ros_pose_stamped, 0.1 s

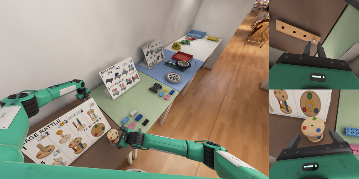R 391 154 860, 24 75 -62, 95 -30 0, 104. L 686 481 869, 0 0 -100, 91 -41 0, 23. Base. Camera 137 7 1603, 70 4 -71, 6 -100 0
right_pose: {position: {x: 0.3910, y: 0.1541, z: 0.8602}, orientation: {x: -0.725, y: -0.533, z: -0.353, w: 0.258}}
right_gripper: {position: 0.1040}
left_pose: {position: {x: 0.6864, y: 0.4809, z: 0.8693}, orientation: {x: -0.839, y: -0.543, z: 0.003, w: 0.000}}
left_gripper: {position: 0.0235}
base: {forward: 0.0000, left: 0.0000, turn_left: 0.000}

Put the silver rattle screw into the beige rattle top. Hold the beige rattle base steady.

left_pose: {position: {x: 0.6859, y: 0.4801, z: 0.8697}, orientation: {x: -0.840, y: -0.543, z: 0.003, w: 0.000}}
